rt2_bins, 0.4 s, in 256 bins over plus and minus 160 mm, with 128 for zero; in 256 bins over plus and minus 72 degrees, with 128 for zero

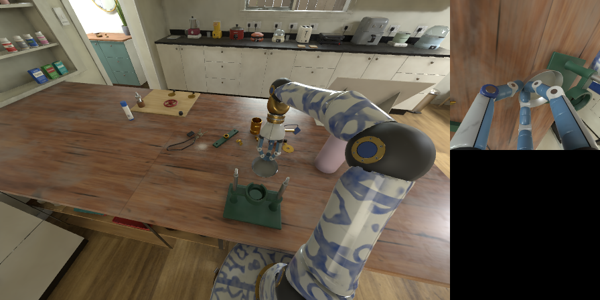R 453 78 96, -29 -1 -96, -92 28 28, 0, tips 0 -12 146, 5 3 145, -5 4 145. Base. Head 11 46. Camera 20 166 556, 68 13 -72, 19 -98 0

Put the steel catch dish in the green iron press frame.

0 119 155 101 137 137 148 246 128 128 128 128 128 128 128 128 128 128 128 128 128 128
